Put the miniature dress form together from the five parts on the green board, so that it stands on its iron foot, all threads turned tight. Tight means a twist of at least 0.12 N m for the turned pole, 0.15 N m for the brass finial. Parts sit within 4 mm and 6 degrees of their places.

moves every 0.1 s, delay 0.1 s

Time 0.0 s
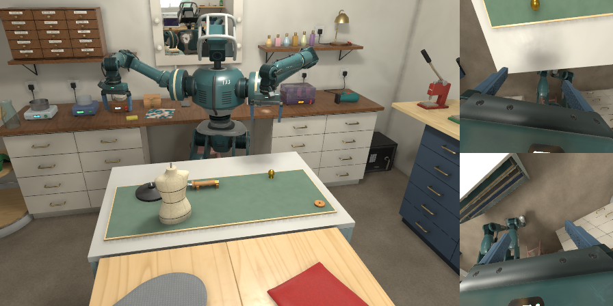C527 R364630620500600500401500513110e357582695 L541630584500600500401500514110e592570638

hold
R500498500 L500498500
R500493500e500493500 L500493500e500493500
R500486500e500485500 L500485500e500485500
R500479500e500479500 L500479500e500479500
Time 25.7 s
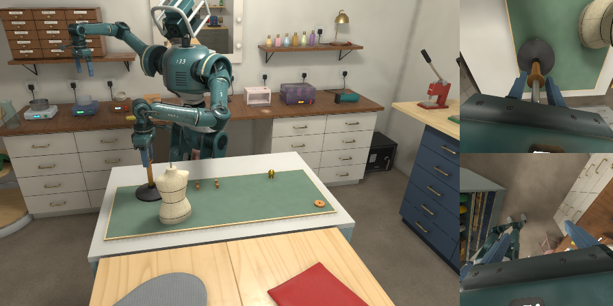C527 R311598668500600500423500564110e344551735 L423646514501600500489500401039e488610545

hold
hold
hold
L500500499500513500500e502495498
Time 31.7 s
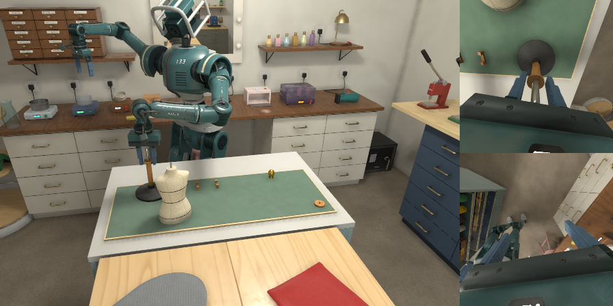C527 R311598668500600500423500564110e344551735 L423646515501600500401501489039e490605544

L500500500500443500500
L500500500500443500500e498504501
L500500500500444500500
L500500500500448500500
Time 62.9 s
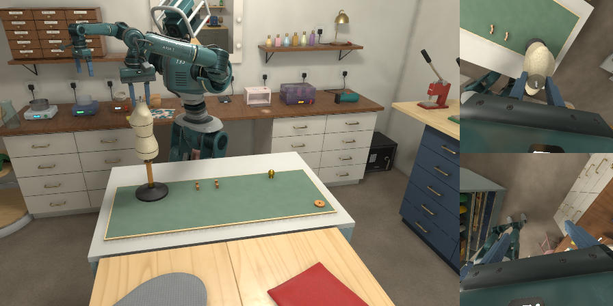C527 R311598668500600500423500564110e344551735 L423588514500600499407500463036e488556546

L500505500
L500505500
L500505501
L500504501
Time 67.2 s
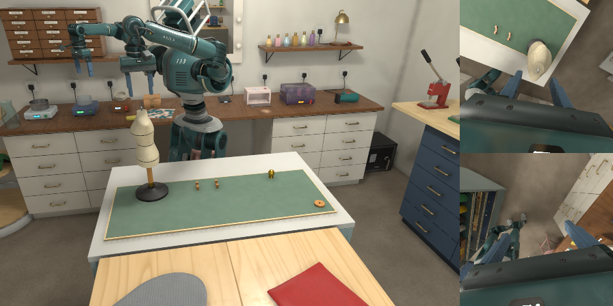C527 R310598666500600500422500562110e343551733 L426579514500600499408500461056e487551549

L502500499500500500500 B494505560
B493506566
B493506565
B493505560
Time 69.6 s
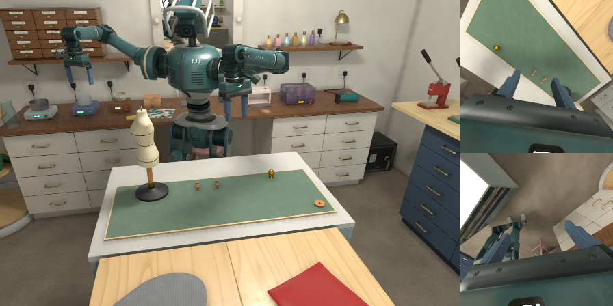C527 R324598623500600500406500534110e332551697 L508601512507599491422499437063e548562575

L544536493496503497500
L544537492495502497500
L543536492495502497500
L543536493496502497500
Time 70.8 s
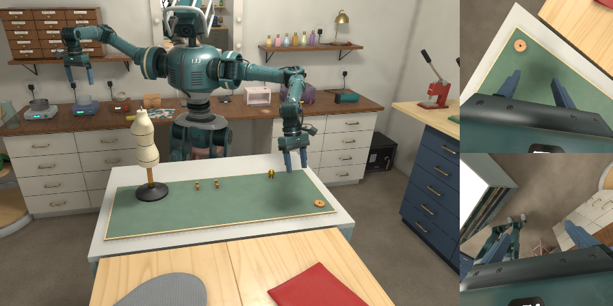C527 R323598623500600500406500534110e332551698 L565648503517594472415500447063e569582591

L540535492496502497500e497507496
L536533492496502497500
L527527492
L519522493498501499500
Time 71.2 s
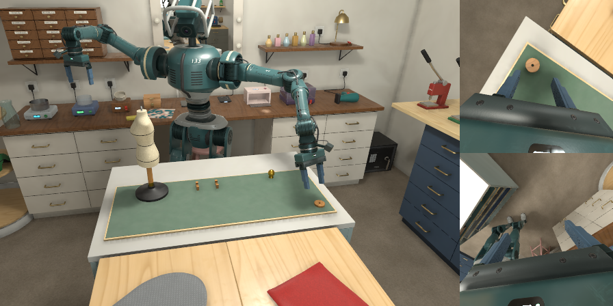C527 R324598623500600500406500534110e332551698 L581663500520592466414500450063e568585589

L510515494
L505510497
L500504498
hold
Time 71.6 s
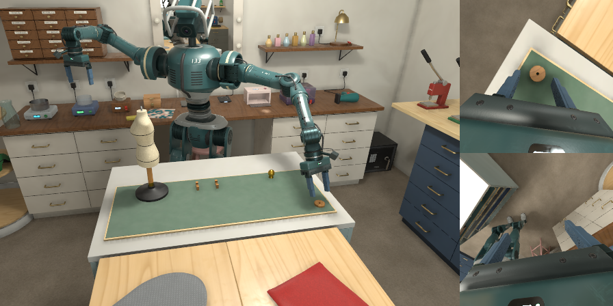C527 R323598623500600500406500534110e332551698 L585669498520591465413500450063e565588586

hold
L500500500
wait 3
L500503499500500500492
L500507498
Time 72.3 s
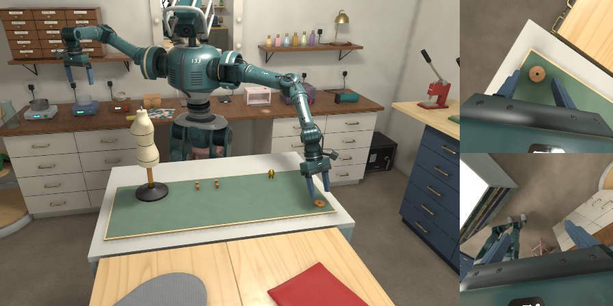C527 R323598623500600500406500534110e332551697 L585668498520591465413500450063e565588585

L500512496500500500492
L501515494500500500495
L502516495
L502514496
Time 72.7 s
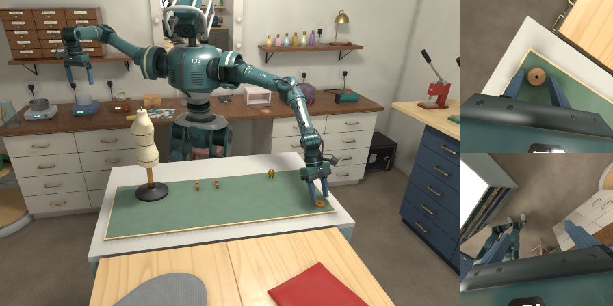C527 R323598623500600500406500534110e332551697 L585674496520592465413500450050e562591582

L501509496
L501505498
hold
hold
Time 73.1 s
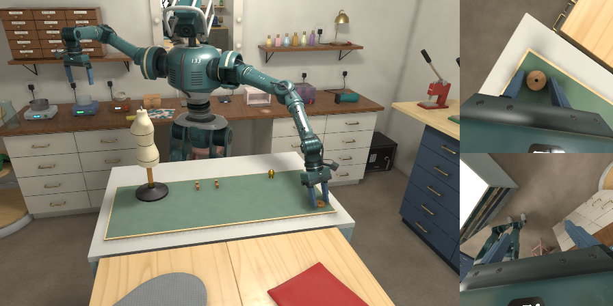C527 R323598623500600500406500534110e332551698 L586678495520592465413500450050e559595580

L500500500499500500492
hold
hold
L500500499500500500492
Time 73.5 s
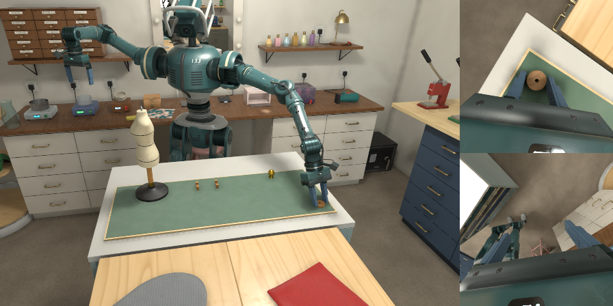C527 R323598623500600500406500534110e332551697 L586678495520591464413500450042e559594580

hold
L500500500500500500492
hold
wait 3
L500496500
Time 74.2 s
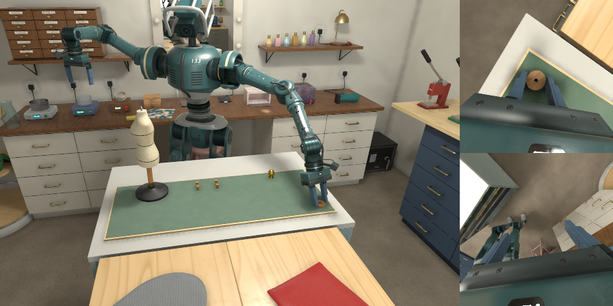C527 R323598623500600500406500534110e332551697 L586678494520591464413500450038e559595580

L500492500
L500490500
L500490500
L500490500
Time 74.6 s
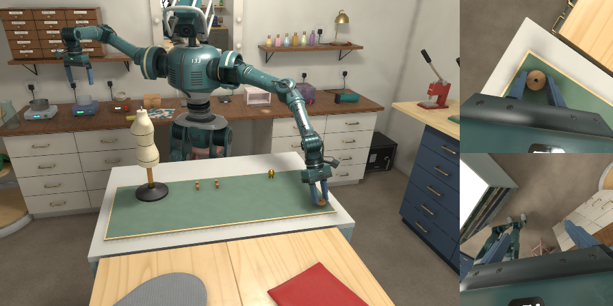C527 R323598623500600500406500534110e332551697 L586674494520591464413500450038e560593581

L500491500
hold
hold
L500500500
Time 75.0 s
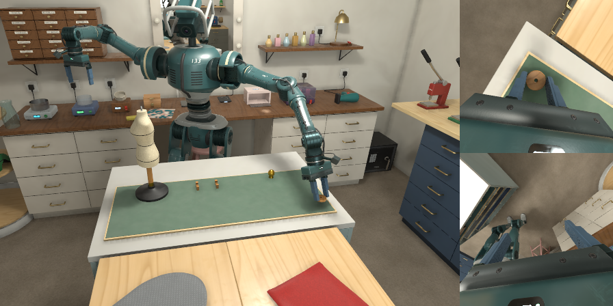C527 R323598623500600500406500534110e332551697 L586671494520591464413500450038e561591582

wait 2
B501498501
B503493504
B505488507
B507483510
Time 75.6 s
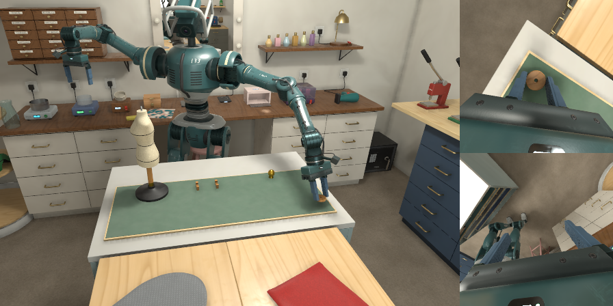C527 R322598622500600500406500533110e331551697 L586672495520591464414499450038e561591582

B509479513
B511475516
B513472518
B514469519
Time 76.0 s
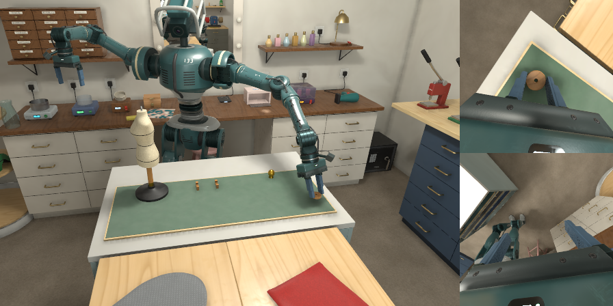C527 R314598616500600500404500529110e320551692 L582671500522591465416500446038e554591586

B515466520
B516464522
B516463523
B516463523
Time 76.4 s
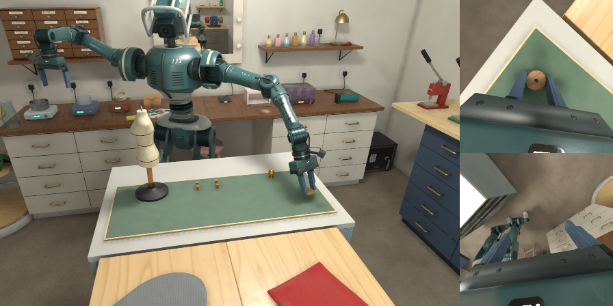C527 R301598606500600500403500523110e304550682 L576671507524591467419500441038e543591590

B517463523
B517463523
B516465522
B514467520
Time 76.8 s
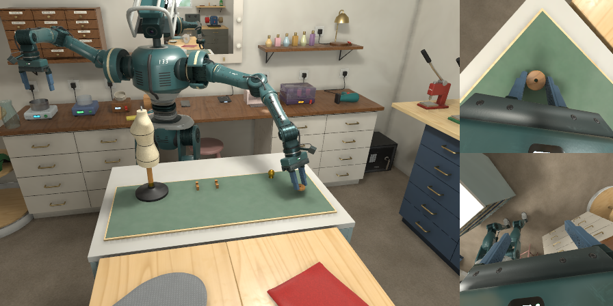C527 R288598594500600501401500516110e285550670 L569671514526591468424500435038e531591595

B513469519
B512473517
B511476515
B509480512
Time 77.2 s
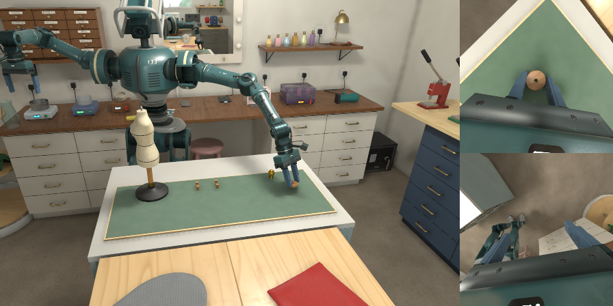C527 R278598584500600501401500511110e271550659 L564671519528591470427500431038e521591598

B507484509
B504489506
B502494504
hold
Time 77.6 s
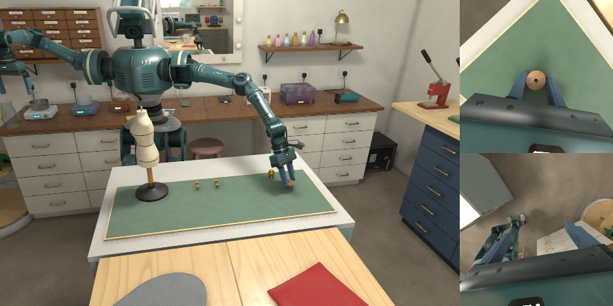C527 R274598579500600501400500509110e263550653 L560671522529591471429500430038e515591600

hold
hold
hold
hold
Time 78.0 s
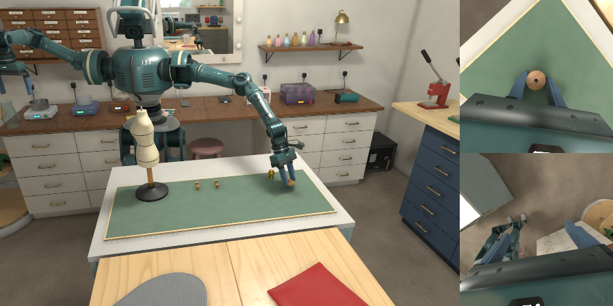C527 R274598578500600500400500508110e263551652 L561671522529591471429500429038e514591600

L496497500
L490494499
L482487499
L473482499500501500500
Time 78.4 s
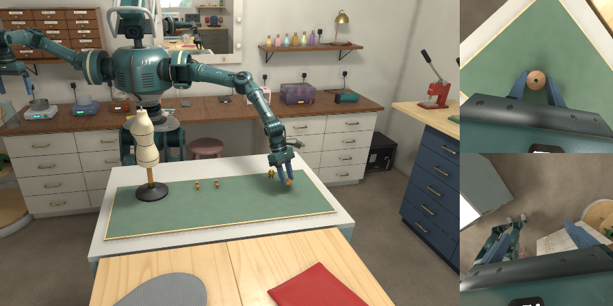C527 R274598578500600500400500508110e263551652 L558670522529591471429500429038e515590601

L464476498
L457472497501502501500
L454470496
L452469496500501500500
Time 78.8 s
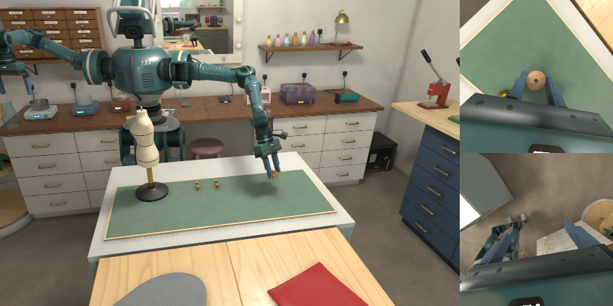C527 R274598578500600500400500508110e263551652 L542659520528591470428500431038e518585607

L452469496500501500500
L453469497e498490498
L453469497501502501500
L452469497
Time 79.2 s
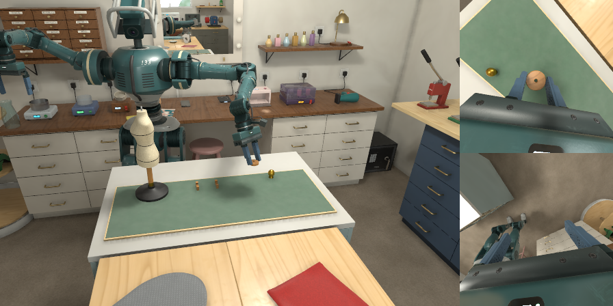C527 R274598578500600500400500508110e263551652 L522645519528591469427500432038e519582609

L453470497501502500500
L452469496
L453469496
L452469496500501501500e488484481
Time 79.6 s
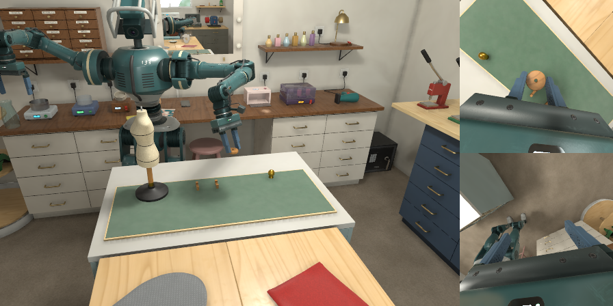C527 R274598578500600500400500508110e263551652 L502632517527591469425500433038e517578604

L453469497500502500500e486482480
L454469497500502500500e484483479
L454470496e481484477
L452469496501501501500e478483476
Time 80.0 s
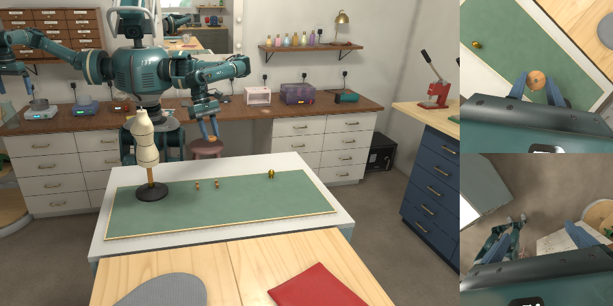C527 R274598578500600500400500508110e263550652 L481618516527591469424500435038e511571596

L452469497501502500500e476481477
L453469497500502500500e474481478
L454469496e472479480
L454469496500501500500
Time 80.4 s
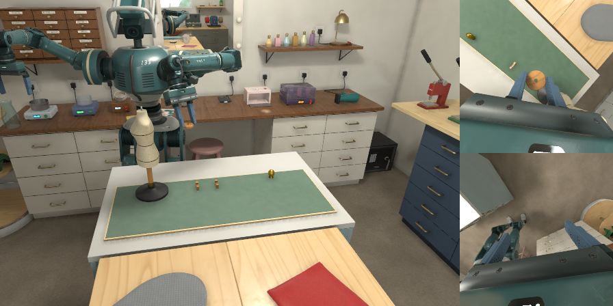C527 R274598578500600500400500508110e263550652 L461605514526591468423500437038e501563586

L453469496500502500500
L453470497
L454470497500501500500
L458473497500501500500e464482489
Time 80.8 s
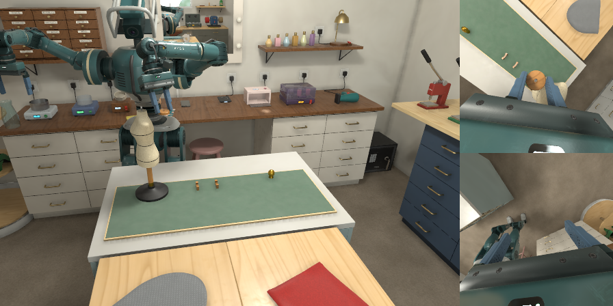C527 R274598578500600500400500508110e263550652 L441592512525591468422500438038e487555578

L464479497
L473485498500501500500
L483492499
L491498499
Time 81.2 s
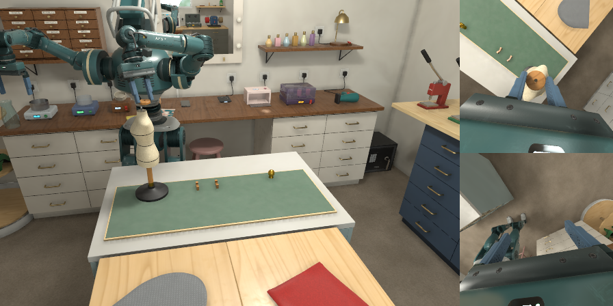C527 R274598578500600500400500508110e263550652 L427583511525591468421501439038e473549573

hold
hold
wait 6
L499500501
L498501502
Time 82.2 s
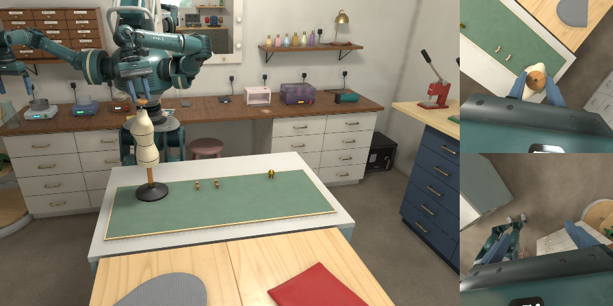C527 R274598578500600500400500508110e263550652 L425583511525591468421500439038e471549573

L498502503
L497503504
L497503504
L497503503
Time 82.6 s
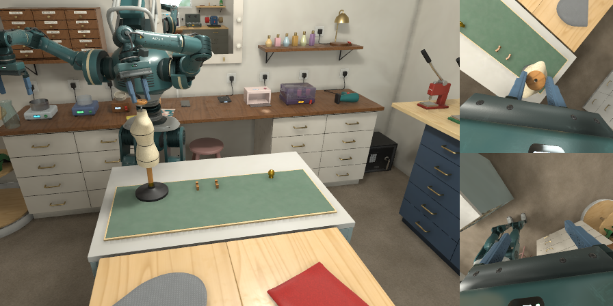C527 R274598578500600500400500508110e263550652 L425584512525591468421500439038e471549573

L498503503
L498504503
L499504502
L499504501
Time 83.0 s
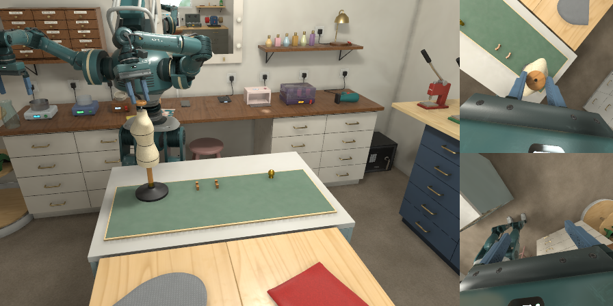C527 R274598578500600500400500508110e263550652 L424586514525591468421500439038e471549573

L500505500
L500506500
L500506500
L500506500
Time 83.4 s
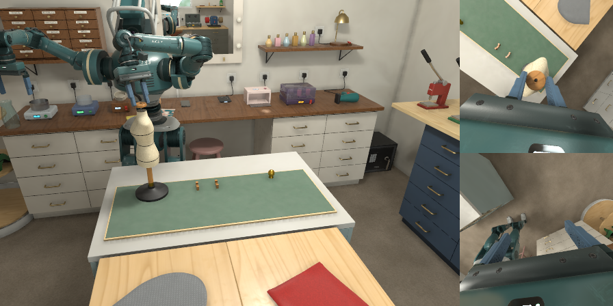C527 R274598578500600500400500508110e263550652 L423587514525591468421500439038e472550572

L500505500
L500505500
L500505500
L500505500
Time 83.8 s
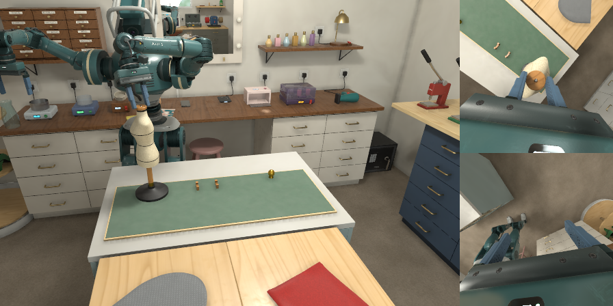C527 R274598578500600500400500508110e263550652 L423590514525591468421500439038e472551572

L500506500
L500505500
L500505501
L500500500
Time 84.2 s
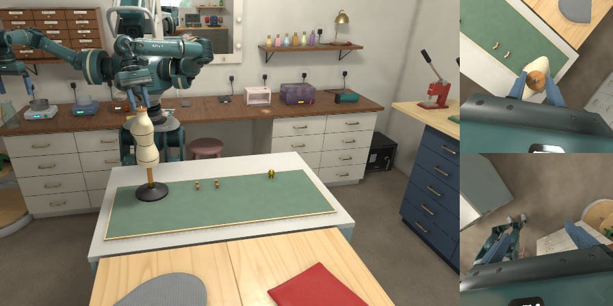C527 R274598579500600500400500508110e263550652 L423591514525591467421500439038e473552572

hold
hold
hold
hold
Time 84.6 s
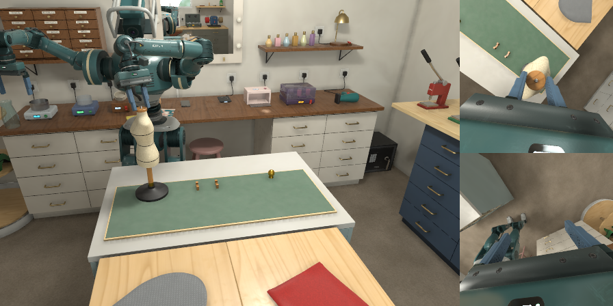C527 R274598578500600500400500508110e263551652 L423591514525591468421500439038e473552572

hold
L500500500500500500518
hold
hold
hold
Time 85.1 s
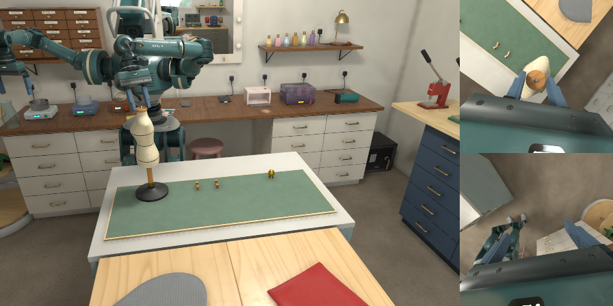C527 R274598578500600500400500508110e263551652 L423591514525591468421500439047e473552572

hold
hold
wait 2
L500495500500500500495
L501489501
